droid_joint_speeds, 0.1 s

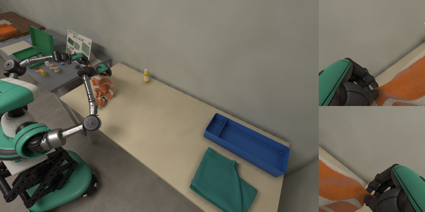R joints 109 32 -54 91 46 -81 40, 705 -106 1050, 41 6 -91, 90 11 41, 0, tips 19 45 121, 22 61 126, 3 57 125, -13 52 122, -28 53 109. L joints 145 42 -101 94 68 -62 58, 700 138 1050, 41 -2 -91, -91 4 -41, 0, tips 17 -46 122, 21 -61 126, 3 -55 124, -12 -52 122, -27 -53 109. Torso joints 89. Base. Camera 164 -1008 1761, 55 40 -74, 60 -80 1

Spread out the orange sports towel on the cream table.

[0.18, 0.05, 0.16, 0.09, 0.01, 0.01, -0.01, 1.00, 0.000, 0.000, 0.000, 0.000, 0.000, 0.000, 0.000, 0.000, 0.000, 0.000, 0.000, 0.000, 0.000, 0.000, 0.000, 0.24, 0.07, 0.08, 0.03, 0.01, 0.08, -0.16, 1.00, 0.000, 0.000, 0.000, 0.000, 0.000, 0.000, 0.000, 0.000, 0.000, 0.000, 0.000, 0.000, 0.000, 0.000, 0.000, -0.008, 0.000, 0.000, 0.00]
